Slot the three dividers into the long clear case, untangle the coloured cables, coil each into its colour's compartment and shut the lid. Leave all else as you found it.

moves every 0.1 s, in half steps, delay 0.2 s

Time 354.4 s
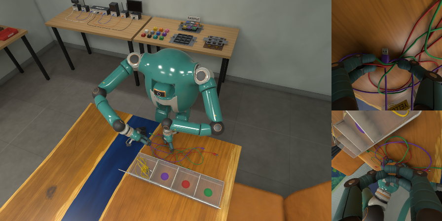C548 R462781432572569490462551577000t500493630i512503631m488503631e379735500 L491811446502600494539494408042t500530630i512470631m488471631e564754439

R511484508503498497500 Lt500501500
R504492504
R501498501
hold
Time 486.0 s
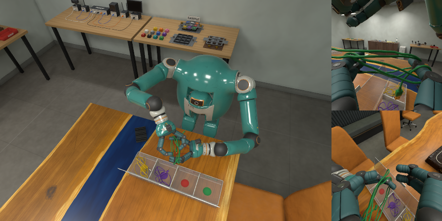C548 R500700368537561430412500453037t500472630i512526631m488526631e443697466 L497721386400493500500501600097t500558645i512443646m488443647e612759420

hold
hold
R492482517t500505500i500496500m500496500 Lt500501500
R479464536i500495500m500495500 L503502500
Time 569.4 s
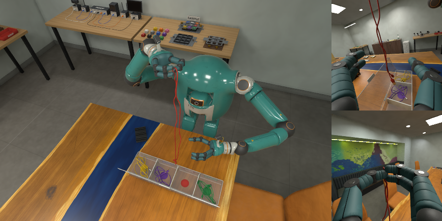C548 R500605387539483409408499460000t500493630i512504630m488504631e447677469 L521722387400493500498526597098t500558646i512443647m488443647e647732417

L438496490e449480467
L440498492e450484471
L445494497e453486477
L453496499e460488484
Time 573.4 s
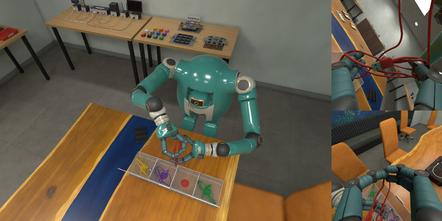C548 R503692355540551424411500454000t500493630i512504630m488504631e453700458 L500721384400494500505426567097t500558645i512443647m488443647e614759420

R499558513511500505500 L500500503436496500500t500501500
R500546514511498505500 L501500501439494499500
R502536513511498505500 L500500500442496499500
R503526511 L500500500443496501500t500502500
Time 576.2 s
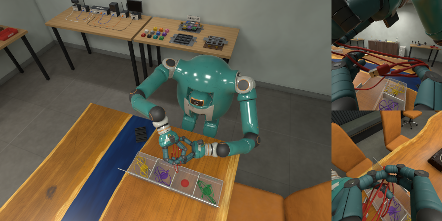C548 R503710360537562431412500453000t500493630i512504630m488504631e450706460 L500721384400493500500500600098t500558646i512444647m488443647e613760421

Rt500505496i500498498m500496496
R503500500t500494499i500508500m500507499
R504500501t500483501i500519501m500518500
R506500503t500480501i500521501m500521500
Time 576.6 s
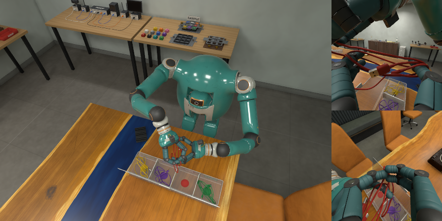C548 R503710360537562431412500453000t500493629i512505629m488505630e450706460 L500721384400493500500500600098t500558646i512443647m488443647e613760421

Rt500484501i500516501m500517500
R503500503t500493500i500508500m500509500 Lt500499500
R503500503i500503500m500503500
R504502501
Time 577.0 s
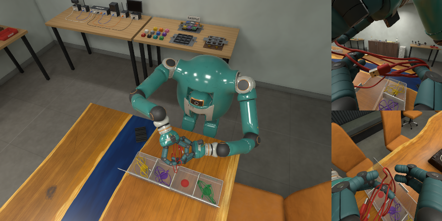C548 R504710361537562431412500453036t500473630i512525630m488525630e450706460 L500721385400493500500500600098t500559646i512443647m488443647e613760421

R504502501
R506500503
R503496506
R500488508
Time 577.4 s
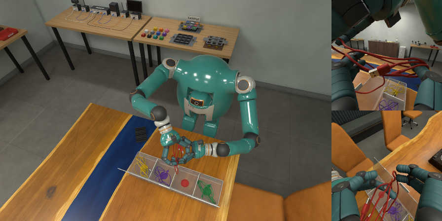C548 R505710361537562431412500453037t500473630i512526630m488526630e450706460 L500721384400493500500500600097t500558646i512443647m488443647e613760421

R496480513
R492474517
R488468521
R486460526
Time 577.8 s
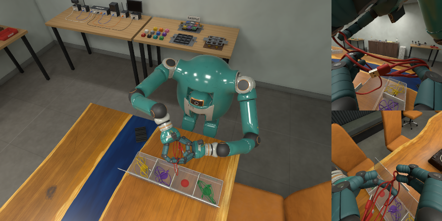C548 R504706364537562431412500453037t500473630i512526630m488526630e449704461 L500721384400493500500500600097t500558646i512443647m488443647e613760421

R489468520
R496484510
L500502500
hold
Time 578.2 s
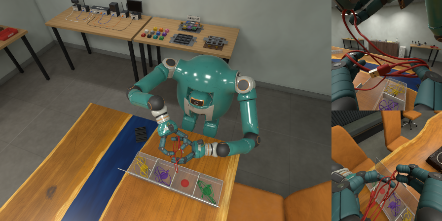C548 R502700368537562431412500453037t500473630i512526630m488526630e446701463 L500721385400493500500500600097t500558646i512443647m488443647e613760421

hold
hold
hold
hold
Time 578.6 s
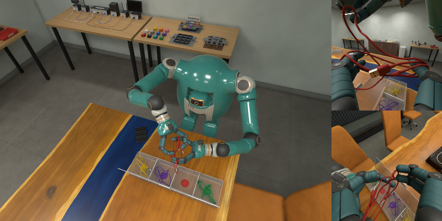C548 R502700368537562431412500453037t500473630i512526630m488526630e446701463 L500721385400493500500500600097t500558646i512443647m488443647e613761421

hold
R500502500t500494500i500506501m500507501
R500504500t500491506i500515512m500515512
R499506499t500486514i500513514m500513514
R499508499t500488514i500508511
R497508497i500505506m500505506
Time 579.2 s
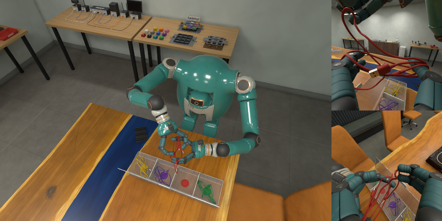C548 R502700368537562431412500453053t500466634i512536638m488536638e446701463 L500721385400493500500500600097t500558646i512443647m488443647e613761421

R496506499
R496506499
R496504499t500499500
R494502497t500499500
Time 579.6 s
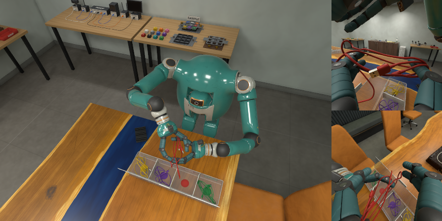C548 R502702367537562431412500453071t500456646i512544646m488544646e446702463 L500721385400493500500500600097t500558646i512443647m488443647e613761421

R493500496
R494500497
R494500497
R494500497
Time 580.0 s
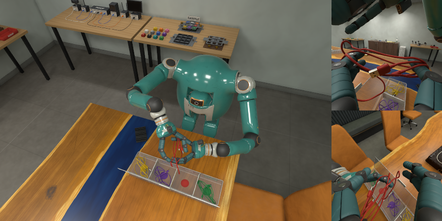C548 R500702367537562431412500453072t500455646i512544646m488544647e446702463 L500721385400493500500500600097t500558646i512443647m488443647e613761421

R494500497
R497500497
hold
hold
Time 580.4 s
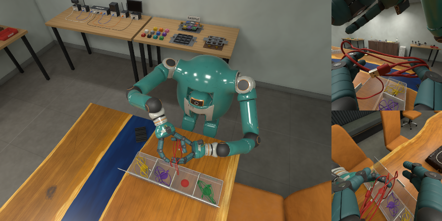C548 R499702366537562431412500453072t500455646i512544646m488544647e446702463 L500721385400493500500500600097t500558646i512443647m488443647e613761421

hold
hold
hold
hold
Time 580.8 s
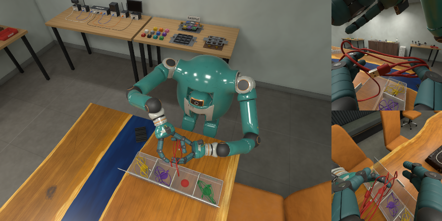C548 R499702366537562431412500453072t500455646i512544646m488544647e446702463 L500721385400493500500500600097t500558646i512443647m488443647e613761421

hold
hold
hold
hold
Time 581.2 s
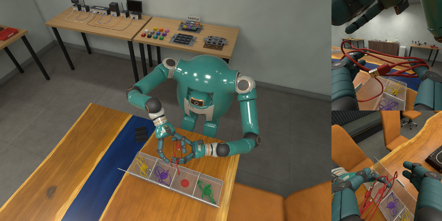C548 R499702366537562431412500453072t500455646i512544646m488544647e446702463 L500721385400493500500500600097t500558646i512443647m488443647e613761421

hold
hold
hold
hold
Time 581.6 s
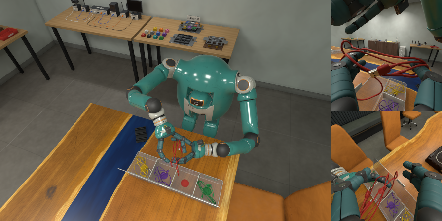C548 R499702366537562431412500453072t500455646i512544646m488544647e446702463 L500721385400493500500500600097t500558646i512443647m488443647e613761421

hold
hold
hold
hold
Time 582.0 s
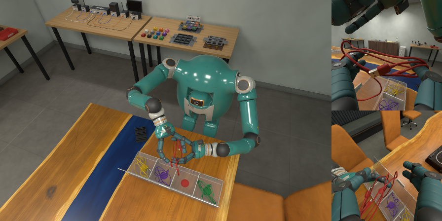C548 R499702366537562431412500453072t500455646i512544646m488544647e446702463 L500721385400493500500500600097t500558646i512443647m488443647e613761421

hold
hold
hold
R492484514t500501499i500498498m500498498
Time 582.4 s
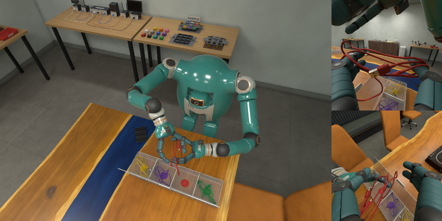C548 R499702366537562431412500453072t500455646i512544646m488544647e446702463 L500721385400493500500500600097t500558646i512443647m488443647e613761421

R482466533t500506492i500490486m500490486
R471454553t500511487i500488484m500488484
R461460568t500511486i500490488m500490488 L501502501500498500500
R456496571500494500500t500509490i500490495m500490495 L507520501500492497500
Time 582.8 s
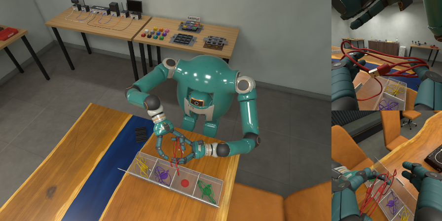C548 R497697371537562431412500453060t500459642i512536639m488536639e442700467 L500721384400493500500500600097t500558646i512443647m488443647e613761421

R456538569500490500500i500490499m500490499 L514540500500484494500
R460568561501490501500t500503499i500489500m500489500 L520552497501478493500
R464576557501492501500t500504500i500495500m500495500 L524558498501476493500e533534535
R465580556503492500500t500506501i500496500m500496500 L525562500501474496500
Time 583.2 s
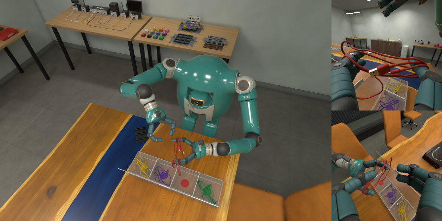C548 R487700386540562432414500449037t500470629i512524631m488524631e430706480 L502727384400496491491500600097t500558646i512443647m488443647e619763424

R464580554503490500500t500507500 L524560498501474496500
R464578554500490500500i500498500 L520562500501474493500
R464580554500492500500t500504500 L516564498501474493500
R464580554501492501500t500499500m500499500 L511562500503482491500
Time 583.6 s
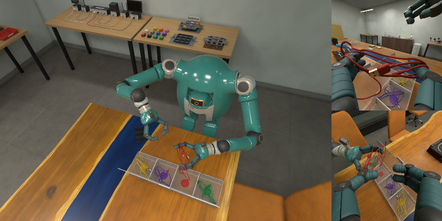C548 R480717399544563436418500443025t500477630i512519631m488519631e421717496 L507740384404500473473500596097t500558646i512443647m488443647e622774435

R464580554501492501500t500502499i500497499m500497499 L508558497503490489500
R465580553503492500500t500501499i500499499m500499499 L506556497504494487500
R465580553503490500500t500505498i500497498m500497498 L503556497505498486500
R464580554501490501500t500502500i500501500m500501500 L500556497505500486500
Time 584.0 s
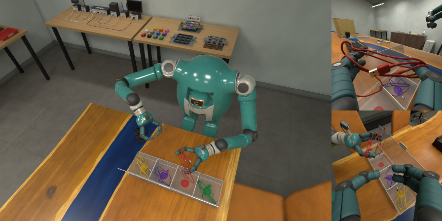C548 R472735411547563439421499439022t500479629i512517630m488517630e417724513 L510754383408508461461500592097t500558646i512443647m488443647e621779443

R465578553500492500500t500501501 L497552497505500489500
R467576551500492500500i500502501m500502501 L497544497504500490500
R470568546501494501500 L497532500503500491500
R476548533501496501500 L499516499
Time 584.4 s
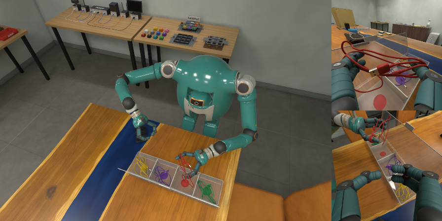C548 R464753423551564442425500433019t500481629i512517630m488517630e416729530 L510766383410518461461500592097t500558646i512443647m488443647e622780444

R486530520 L500506500501500499500
R494514509500498500500 L500500500
hold
hold
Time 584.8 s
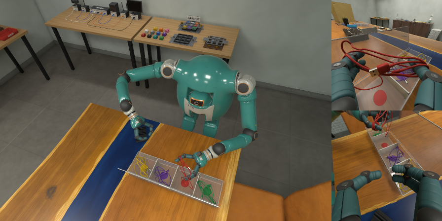C548 R460762430552564444427500431020t500481629i512518630m488518630e417731536 L510769383410521462461500592097t500558646i512443647m488443647e622780444

hold
L499516501503496497500
L497534503503490494500
L497542503504488493500
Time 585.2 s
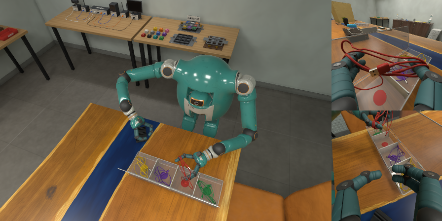C548 R460762430553564445428500431020t500481629i512518630m488518630e417731536 L510769383410521461461500592097t500558646i512443647m488443647e621780445

L499542501504488493500
L499544501504488493500
L497544503504488493500
L499538501506488491500e468516536
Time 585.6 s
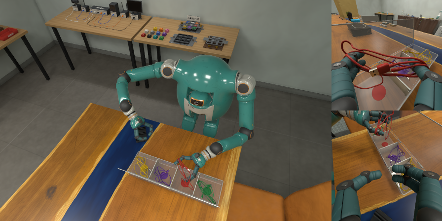C548 R460762430553564445428500431020t500481629i512518630m488518630e417731536 L509779383415527455453500588097t500558646i512443647m488443647e616785452

L500532500510488490500
L501528501518488487500
L504526501527486484500
L504522501527486484500
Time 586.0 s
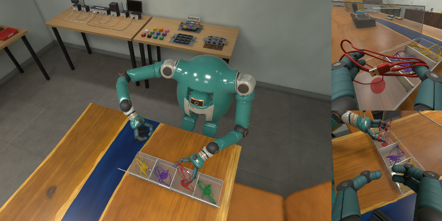C548 R460762430553564445428500431020t500481629i512518630m488518630e417731536 L509787383422536449445498583097t500558646i512443647m488443647e609788458

L504520499522488486500
L504514499517492488500
L501506499510496493500
L500504500
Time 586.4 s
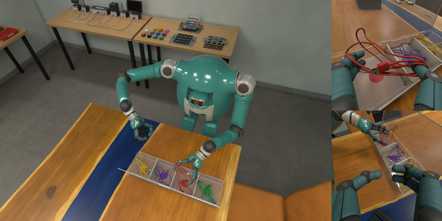C548 R460762430553564445428500431020t500481629i512518630m488518630e417731536 L510792383431553451437490577097t500558646i512443647m488443647e603787457

hold
hold
hold
hold
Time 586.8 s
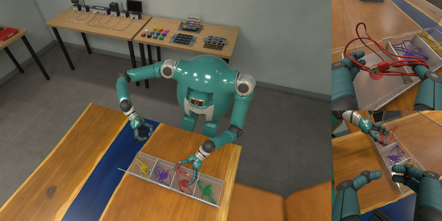C548 R460762430553564445428500431020t500481629i512518630m488518630e417731536 L510793383433556451436489576097t500558646i512443647m488443647e602787457

hold
L500500500503500497500t500492500i500508500m500508500e505496489
L501502501504498493500t500488500i500512500m500511500e521486462
L503506500507498487500i500512500m500511500e523480450
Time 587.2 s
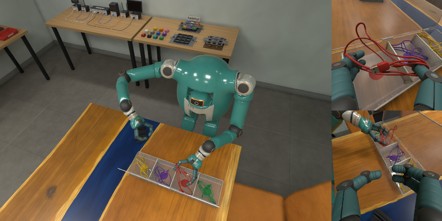C548 R460762430553564445428500431020t500481629i512518630m488518630e417731536 L510793383433557452436489576097t500557646i512443647m488443647e603787456

L504508501508498483500t500494499i500512493m500512493e508482457
L504506501508498483500t500496499i500512488m500512489e495484468
L503508503510498481500t500496496i500511485m500512485e492482468
L504508501510498481500t500494492i500503493m500504493e494478463
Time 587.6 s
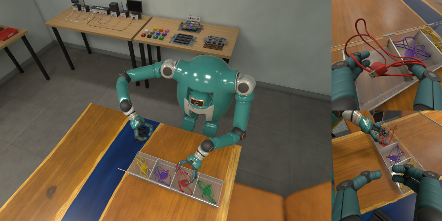C548 R460762430553565445428500431020t500481629i512518630m488518630e417731536 L511794384440565454434492574069t500546645i512460643m488459643e605783447

L504508501508500480500t500491489i500502495m500503494e495476462
L504508501510502481500t500495494e497474458
L503508500511506483500t500497496m500501498e497468455
L506510500512508481500t500499496e498466453
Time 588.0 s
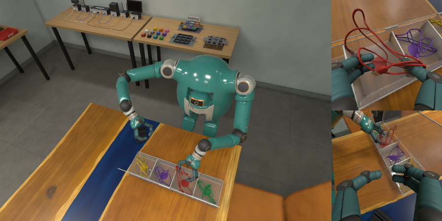C548 R460762430553565445428500431020t500481629i512518630m488518630e417731536 L512796384451576458432497573052t500537636i512467632m488468632e604778438

L503506500512510481500t500497495e494462455
L503510500512510481500t500498500i500502499m500502499e491462458
L503506500512508481500t500498502i500504499m500504499e487464462
L504510501514506480500t500497502i500505499m500505499
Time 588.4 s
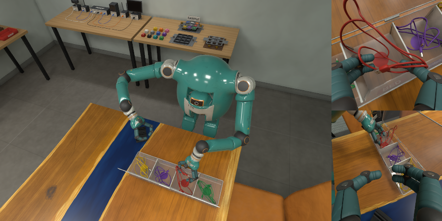C548 R460762430553564445428500431020t500481629i512518630m488518630e417731536 L513799384460586468437499577049t500534631i512468631m488468631e603770429

L503510500514506480500t500498500
L500508500514506480500t500499498
L500508500515504481500
L500510500517504480500
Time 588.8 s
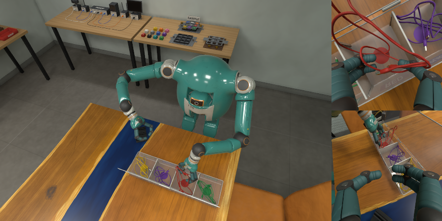C548 R460762430553564445428500431020t500481629i512518630m488518630e417731535 L514801385472594479441501580042t500532633i512472630m488473630e597764423

L500510500515502479500t500501499i500500501m500501501e466466481
L500510500514502480500m500500501e467462479
L501510499514500480500
L501510499512500481500
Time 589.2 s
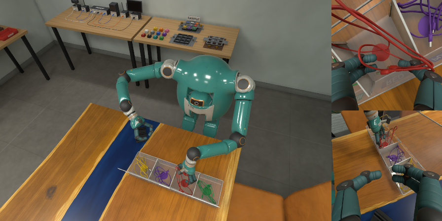C548 R460762430553565445428500431020t500481629i512518630m488518630e417731536 L515803385487599490442500582042t500532631i512473630m488473630e590757419

L501508499511500486500
L500504500507500490500
L500502500503500494500
hold
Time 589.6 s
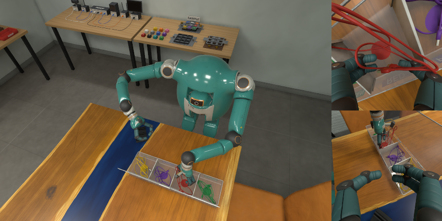C548 R460762430553565445428500431020t500481629i512518630m488518630e417731536 L516805385499600500443500582042t500533630i512473631m488473631e582752418

hold
hold
hold
hold
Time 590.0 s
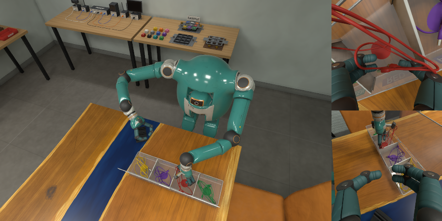C548 R460762430553564445428500431020t500481629i512518630m488518630e417731536 L515805385501600500443500582042t500533630i512473631m488473631e582752418

hold
hold
hold
hold
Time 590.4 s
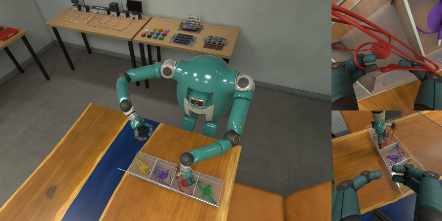C548 R460762430553564445428500431020t500481629i512518630m488518630e417731536 L515805385500600500443500582042t500533630i512473631m488473631e582752418

hold
hold
L501498499500504500500t500501502i500499502m500499502
L501498499500508500500t500509509i500489509m500489509
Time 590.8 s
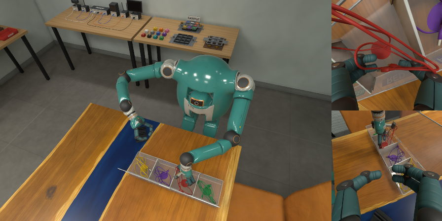C548 R460762430553564445428500431020t500481629i512518630m488518630e417731536 L516805385500600500443500582042t500533630i512473631m488473631e582752418

L499496499500510500500t500520514i500481513m500481513
L499496499500510500500t500521512i500473513m500473513
L500494497500508500500t500517506i500481507
L500494497500508500500t500511502
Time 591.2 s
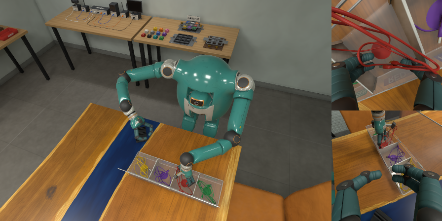C548 R460762430553564445428500431020t500481629i512518630m488518630e417731536 L516805385500600500448500585070t500546642i512458642m488459642e582751418

L500492494500510500500t500506499
L500490494500510500500t500501499
L500490494500508500500t500498500
L501492496500508500500
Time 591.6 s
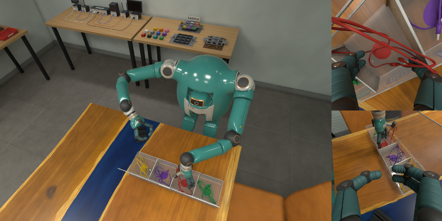C548 R460762430553564445428500431020t500481629i512518630m488518630e417731536 L516803384500600500454500589099t500560646i512444646m488443647e582749417

L501492496t500499500
L501490496
L501490496
L501490499
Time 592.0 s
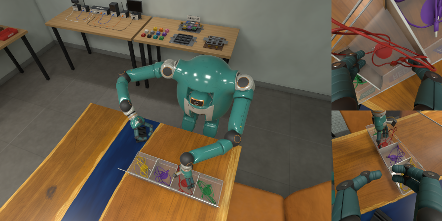C548 R460762430553564445428500431020t500481629i512518630m488518630e417731536 L516801383500600500458500591097t500558646i512444646m488443647e582748416

L501490499
L501492496
L501492496
L501492499
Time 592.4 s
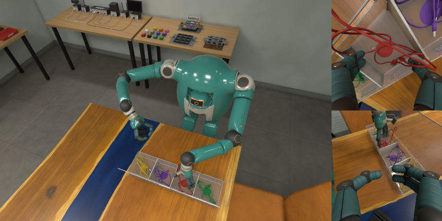C548 R460762430553564445428500431020t500481629i512518630m488518630e417731536 L516799382500600500458500591097t500558645i512444646m488443647e582747415

L501492499
L501494499
hold
hold
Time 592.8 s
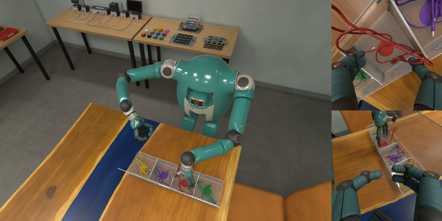C548 R460762430553564445428500431020t500481629i512518630m488518630e417731536 L516798382500600500458500591097t500558645i512444646m488443647e583747415

hold
hold
hold
hold
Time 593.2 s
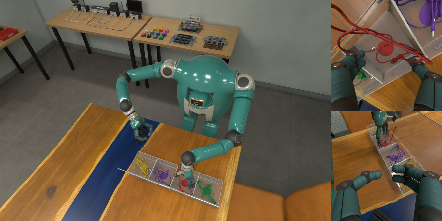C548 R460762430553564445428500431020t500481629i512518630m488518630e417731536 L516797382500600500458500591097t500558645i512444646m488443647e583746415

hold
hold
Rt500506500i500495500m500495500 L509490503
L516480504
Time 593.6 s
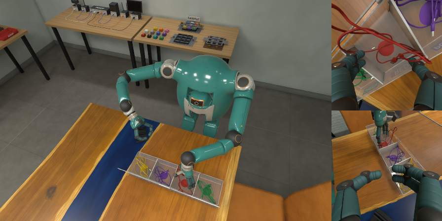C548 R460762430553564445428500431020t500481629i512518630m488518630e417731536 L516797382500600500458500591097t500558645i512444646m488443647e583747415

Rm500495500 L520470503
Rt500503500i500495500m500495500 L517462503e522478483
Rt500503500i500495500m500495500 L518450504e528460474
Rt500503500i500495500m500495500 L524442501499500501500e538452470
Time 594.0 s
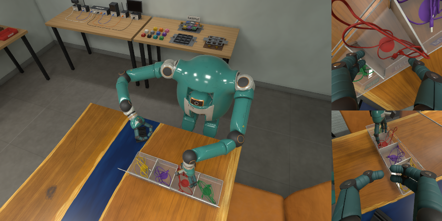C548 R460762430553564445428500431010t500487630i512513630m488513630e417731536 L520793382500600500458500591097t500558645i512444646m488443647e587745413

Rt500504500i500495500m500495500 L545444497497500509500e573454468
R503502497t500504500i500495500m500495500 L568452493495502517500e607468476
R518502481504506501500t500504500i500496500 L585458490490502524500
R535506461509512503500t500500499i500499500m500499500e502510452 L596462487489502526500
